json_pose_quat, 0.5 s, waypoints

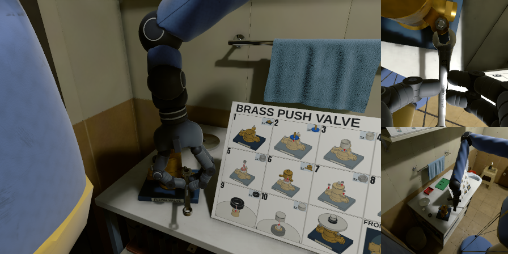R 520 -76 889, 2 -12 -99, 38 -92 12, 6, tips 0 -16 158, 15 13 160, -15 12 160. Camera 69 -281 1276, 84 36 -42, 37 -93 -4
{"arm": {"position": [0.520, -0.076, 0.889], "rotation": [0.062, 0.980, 0.191, -0.003], "gripper": 0.006, "thumb": [0.000, -0.016, 0.158], "index": [0.015, 0.013, 0.160], "middle": [-0.015, 0.012, 0.160]}}

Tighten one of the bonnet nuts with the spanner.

{"arm": {"position": [0.520, -0.075, 0.887], "rotation": [0.063, 0.980, 0.190, -0.002], "gripper": 0.000, "thumb": [0.000, -0.012, 0.157], "index": [0.015, 0.009, 0.158], "middle": [-0.015, 0.007, 0.157]}}
